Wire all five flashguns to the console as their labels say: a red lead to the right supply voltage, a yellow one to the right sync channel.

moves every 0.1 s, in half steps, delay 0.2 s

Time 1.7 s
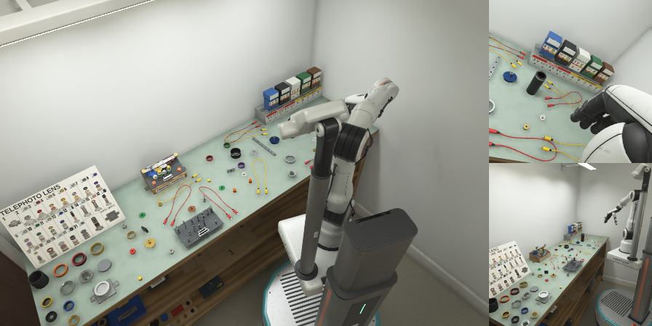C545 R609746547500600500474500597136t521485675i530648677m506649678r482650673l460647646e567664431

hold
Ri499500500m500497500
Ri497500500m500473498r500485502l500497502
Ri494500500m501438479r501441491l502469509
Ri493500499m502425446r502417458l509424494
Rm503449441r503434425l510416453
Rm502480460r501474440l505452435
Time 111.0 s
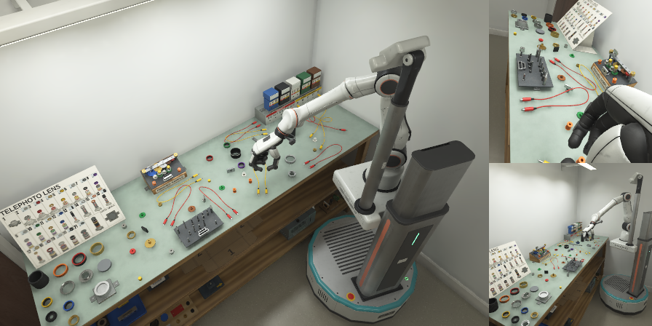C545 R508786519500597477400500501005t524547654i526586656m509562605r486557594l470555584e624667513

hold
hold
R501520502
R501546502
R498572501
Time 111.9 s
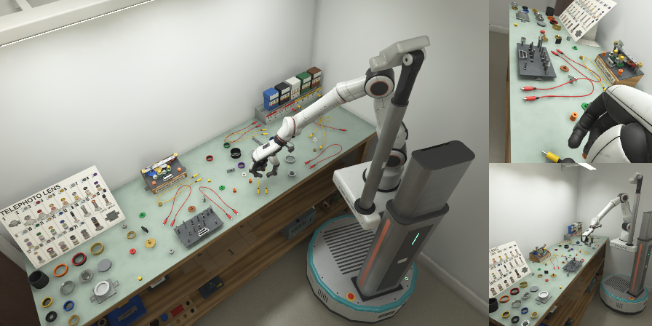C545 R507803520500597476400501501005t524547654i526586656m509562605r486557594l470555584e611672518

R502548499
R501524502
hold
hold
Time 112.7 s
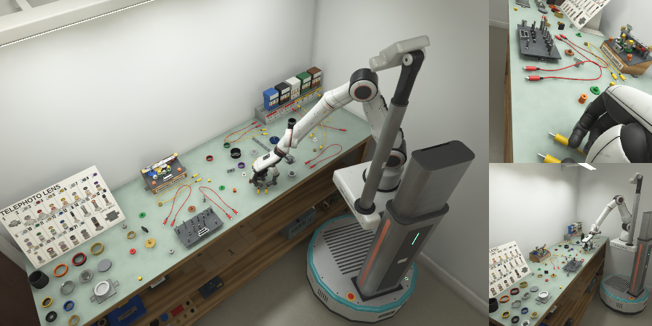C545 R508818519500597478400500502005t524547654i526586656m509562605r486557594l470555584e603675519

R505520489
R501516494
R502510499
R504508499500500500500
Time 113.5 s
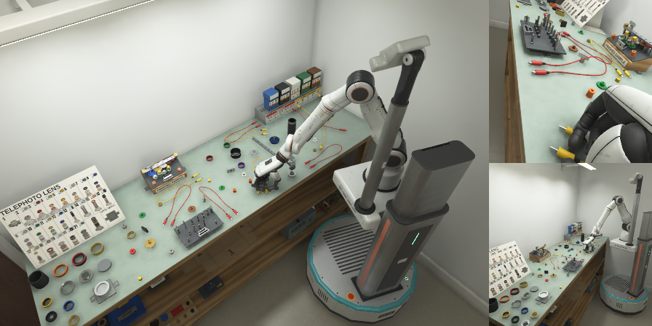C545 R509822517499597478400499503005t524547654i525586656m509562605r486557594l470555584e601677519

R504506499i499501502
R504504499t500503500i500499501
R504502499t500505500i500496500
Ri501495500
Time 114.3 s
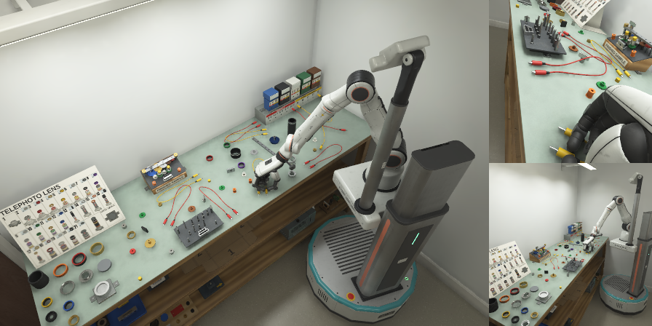C545 R509822517499597478400499503000t524552655i526580656m509562605r486557594l470555584e601677519

Rt501503498i501497498m500500499r500501498l500500499
R503502501t501507496i501493496m500500495r500500496l501500496
R503502501t501510495i502490495r500500496l501501496
Rm500500495r500500496l501501496
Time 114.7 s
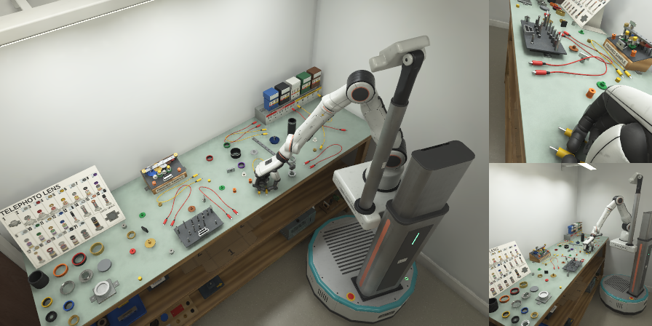C545 R509822517499597478400500503000t525552655i526579656m509562603r486557592l470555583e601677519

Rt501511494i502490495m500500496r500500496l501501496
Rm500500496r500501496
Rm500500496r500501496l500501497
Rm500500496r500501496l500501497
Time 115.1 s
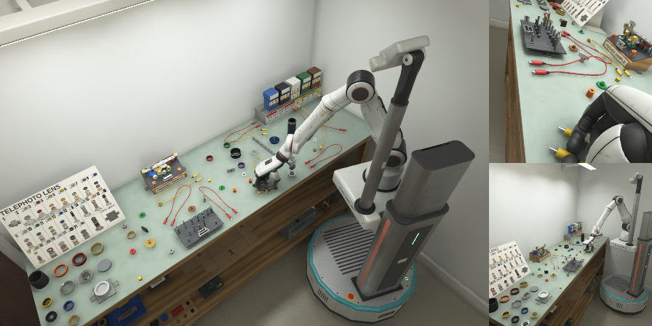C545 R509822517499597478400500503000t524552655i526579656m509562597r486557586l470557577e601677519

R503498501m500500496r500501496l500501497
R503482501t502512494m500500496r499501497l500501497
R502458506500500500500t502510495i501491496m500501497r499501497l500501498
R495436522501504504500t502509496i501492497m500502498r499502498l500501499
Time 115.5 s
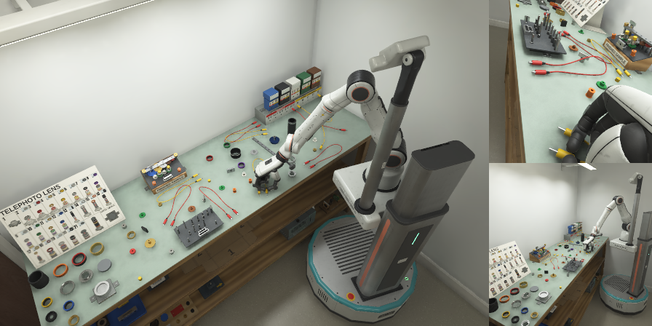C545 R509821517500597478400500503000t524552655i526579656m509562592r486558582l469558574e602676519

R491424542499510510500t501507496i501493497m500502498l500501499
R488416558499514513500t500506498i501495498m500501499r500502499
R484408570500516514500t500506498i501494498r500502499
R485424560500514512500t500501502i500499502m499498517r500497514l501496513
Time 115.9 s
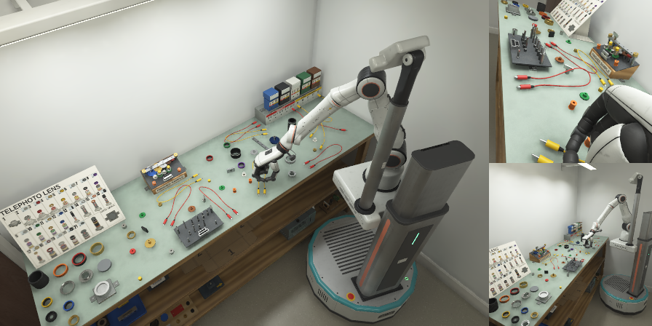C545 R507805525491597478401493509000t525557652i527574655m509564589r486560580l469560572e613671518

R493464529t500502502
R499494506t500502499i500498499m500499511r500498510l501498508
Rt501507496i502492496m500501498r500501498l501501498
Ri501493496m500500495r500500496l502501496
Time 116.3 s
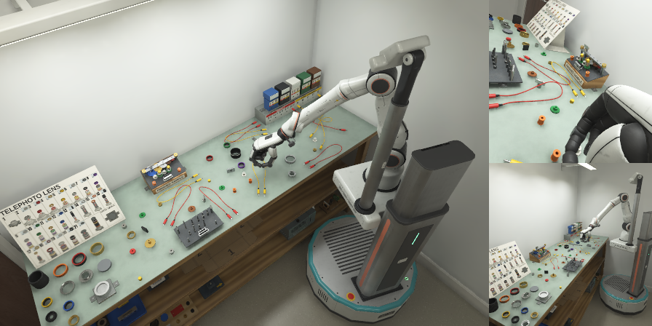C545 R504795533485597479402488515000t525558654i527575657m509561604r486557593l470556584e618669518

R507494496t500504499i500495498m500500497l501500498
R521484477t500499499i500502499m500499501r500500501l501500501
R531476460t500492500i499509500m500500503r500500503l500500502
R536472453t500488501i499513500m500500503r500500503l500500503
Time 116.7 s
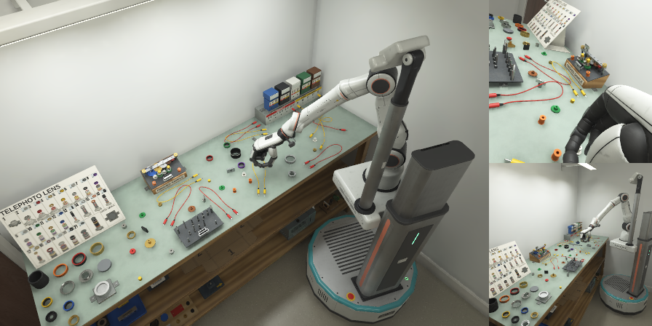C545 R507793530485597479402488516000t524557654i527576656m509561601r486557590l470556582e621668516

R532476458i498510501m500500503r500500503
R518488476t500496500m500500503l500499502
hold
R501500502
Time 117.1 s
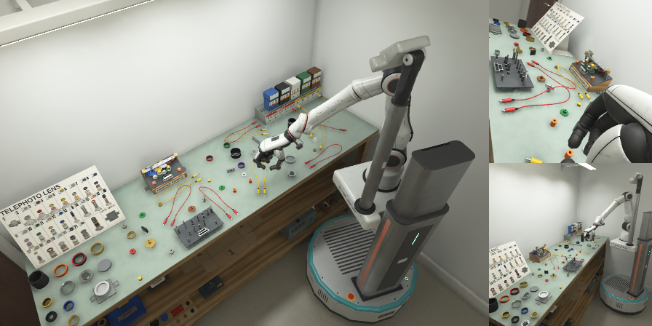C545 R512789523485597480402488516007t524546654i525587657m509561605r486557594l470555585e630665512

hold
hold
hold
hold
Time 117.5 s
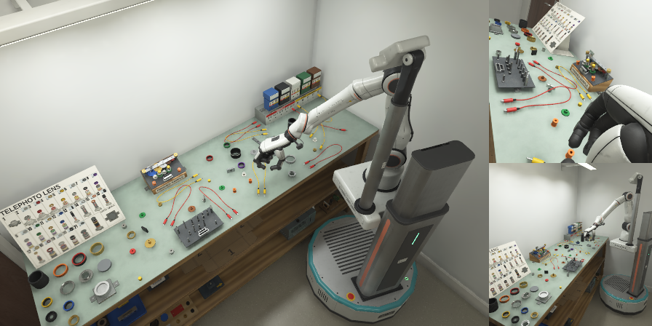C545 R512789523485597479402488515006t524546654i525588657m509561606r486557594l470555585e630666512

R503500501
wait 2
R499520498
R495542496
R488562493501496497500
R485572491499492496500
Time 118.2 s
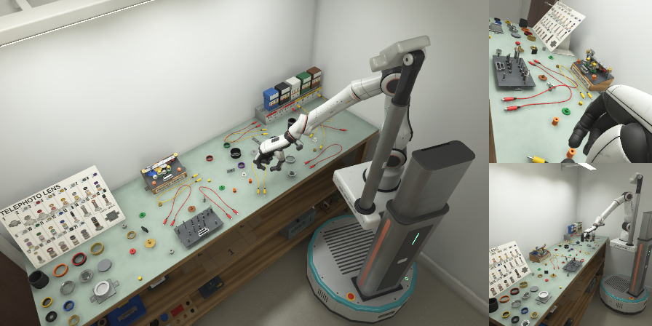C545 R511794523485597479402489515006t524546654i525588657m509561606r486557594l470555585e626666513

R487574492499492496500
R489570495499494496500
R493556497502496499500
R499540498
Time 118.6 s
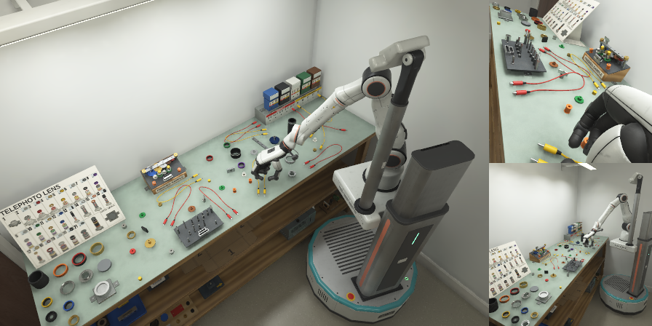C545 R508810521491597478401493510006t524546654i525588657m509561606r486557594l470555585e610672518

R503518501
R503504501
hold
hold
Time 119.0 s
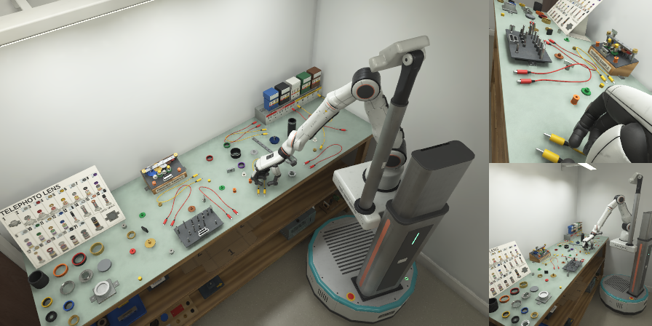C545 R508816521491597478401493509006t524546654i525588657m509561606r486557594l470555585e606674519

hold
R502510484499500491500
R501522473497500485500
R500526478501498490500
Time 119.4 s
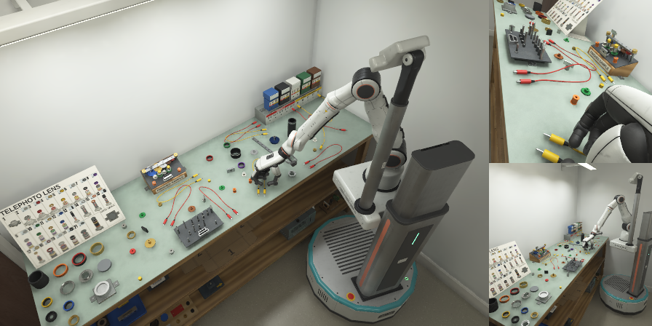C545 R508817520493597478401495509006t524546654i525588657m509561606r486557594l470555585e605674519

R503520491
R509512496500500500500
R517506496
R521506498
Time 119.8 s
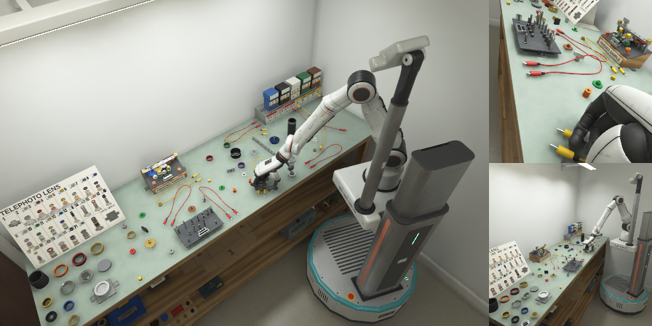C545 R509822517498598478400500508006t524546654i525587657m509561606r486557594l470555585e601676518

R521506498
R514508500
R507508500i500499500
R504508499
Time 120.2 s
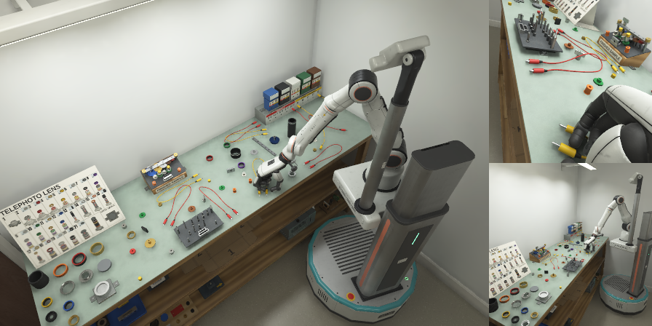C545 R512822516497597478400499508006t524546654i525587657m509561606r486557594l470555585e603675518

hold
hold
hold
hold
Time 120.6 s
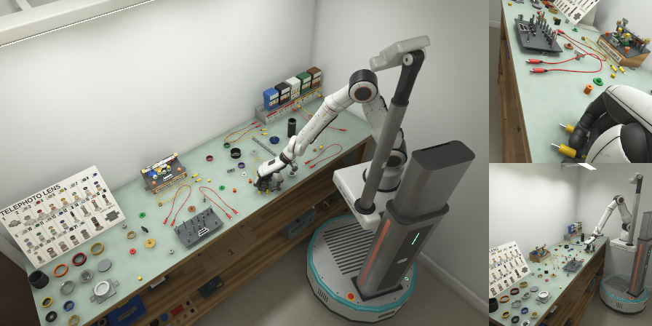C545 R512822516497597478400499508006t524546654i525587656m509561606r486557594l470555585e603676518

hold
R504506499i500500501
R504504499t500505501i500497501
hold
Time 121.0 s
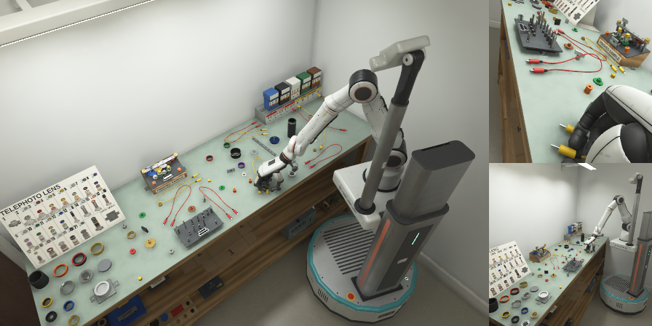C545 R512822516497597478400499508006t524546654i525586656m509561606r486557594l470555585e603675518

R503504498t500504500i501496500
R502502499t500504499i501496500
R502502499t500503500
Rt500503500i500497500
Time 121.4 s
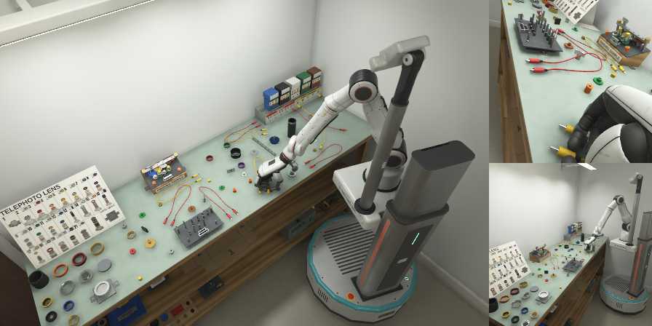C545 R512822516497597478400499509000t524553654i526580656m509561606r486557594l470555585e603675518

Rt500500499i500500499m500501500
Rt501504497i501496497m500500497r500500497l500501497
Rt501508495i501492495m500499495r500500496l501501496
Rt501510495i501490496m500500495r500500496
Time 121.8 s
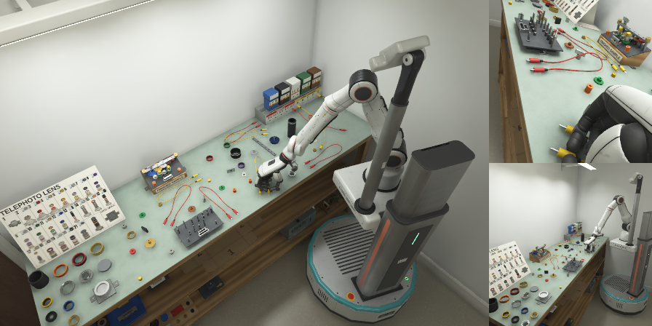C545 R512823516498597478400500508000t525553654i527580656m509562604r486557592l470556583e603675518

Rm500500495r500500496l501501496
Rt501510495i501491496m500500495r500500496
R503502501t501511494i502490495m500500496r500501496l501501497
Rm500500496r500501496l500501497
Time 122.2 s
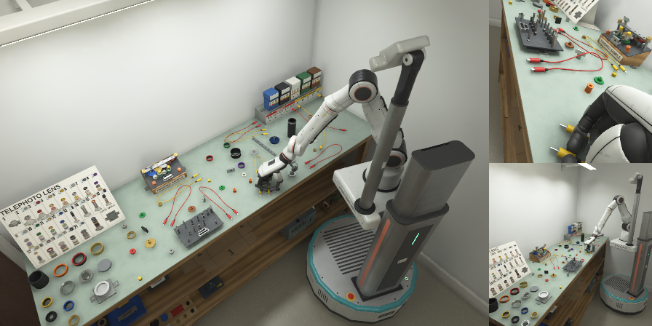C545 R512823516498597478400500508000t524552655i526579656m509561598r486557587l470557579e603676518

Rm500500496r500501496l500501497
Rm500500496r499501496l500501497
Rm500501496r499501497l500501497
Rt501507497i501494497r500501497
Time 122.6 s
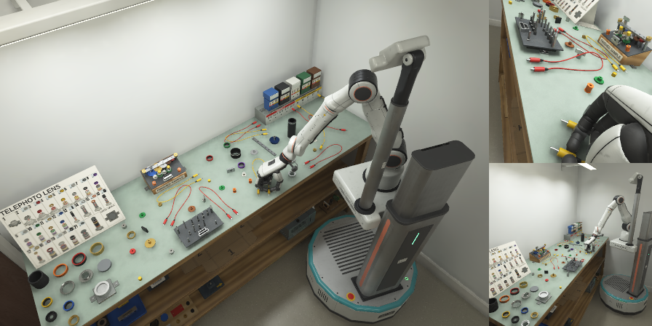C545 R512823516498597478400500508000t525553654i526579656m509562592r486558582l470558575e603676518

Rt500504498i500497498m500502498r500502498l500501498
hold
Rr499502499
hold
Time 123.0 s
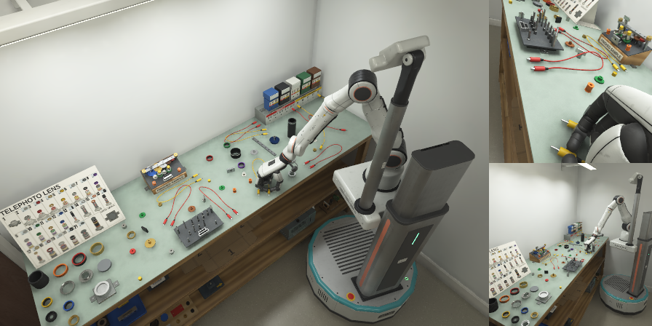C545 R512823516498597478400500508000t524553654i526579656m509564589r486560580l469560572e602676518

hold
R501478502
R499456506
R493440519501504504500i501495498
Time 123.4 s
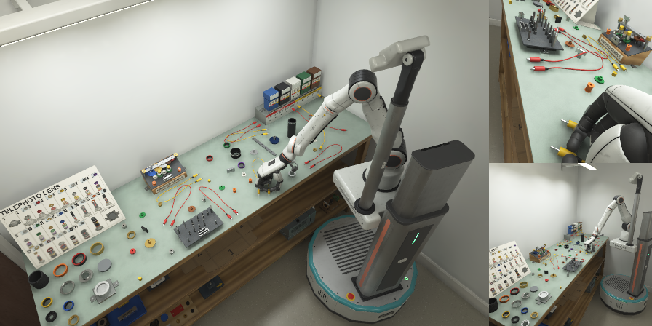C545 R512821516498597478400500508000t524553654i526579656m509564589r485561579l469560572e604675518

R489430534499508510500
R481418548500512514500i501496498
R476408561501514516500
R475408567501514516500t501505498i501495498
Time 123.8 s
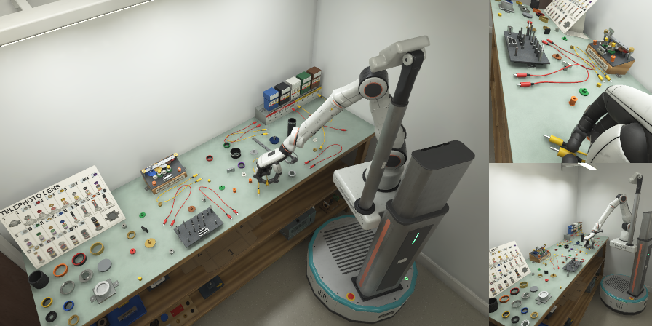C545 R509806523490597478401493514000t524553654i526579656m509564589r485561579l469560572e614670517

R473408568501514516500t501506497i501494497
R473406565501514516500t501507497i501493497
R473402561501514516500t501509496i501492496
R474398551501512516500t501510496i502491495
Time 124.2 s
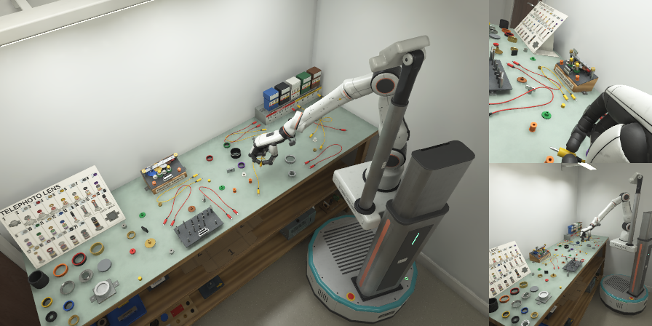C545 R501783540474595481406479526000t524553654i526579657m509564589r485561579l469560572e624667516

R474392536502508518500t501510495
R481386510500504519500t501508496i502492496
R486384485500500519500t501507496i501493496
R490392459501494516500t500506497i500494497
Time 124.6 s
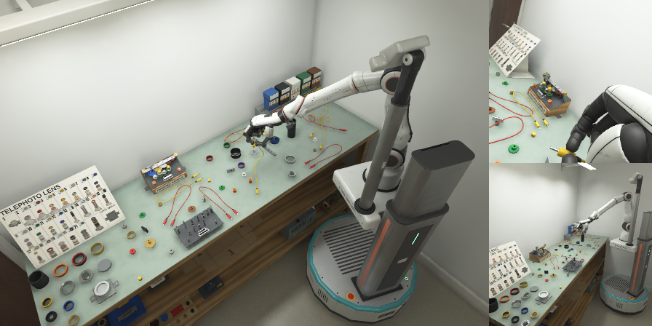C545 R496762546462591483410469530000t525553654i527579657m509564589r485561579l469560572e633665513

R495398438500492514500t500505497i500495497
R503410424499490513500t500504498i500496498
R505416413496486512500t501506497i501495497
R506422410495486511500t501507497i501494497
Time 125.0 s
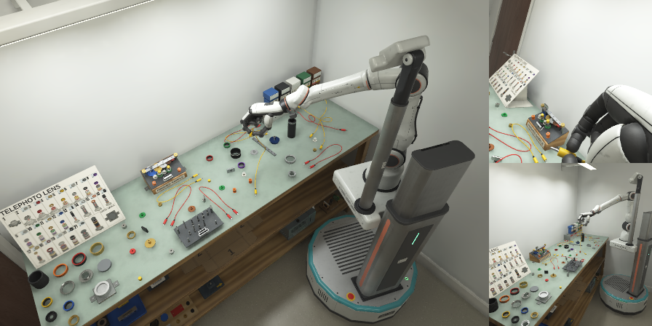C545 R494740534453586481413459526000t524553654i526579656m509564589r485561579l469560572e644664507

R507422412495486511500t501508496i502493496
R508422418495486511500t501509496i502491495
R508420425494486509500t501510495
R506430443496490508500
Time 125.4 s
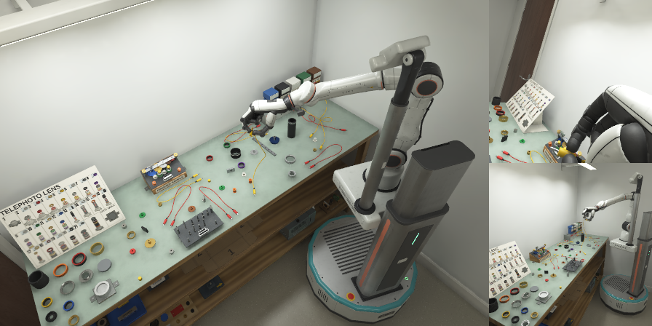C545 R494722514449582474414452518000t525553654i527579656m509564589r485561579l469560572e653665505

R505446461496492508500t501511495i502489494
R505460475496494505500
R503466483498496504500t501510496i501490495
R504472488498498504500t500507497i500494497
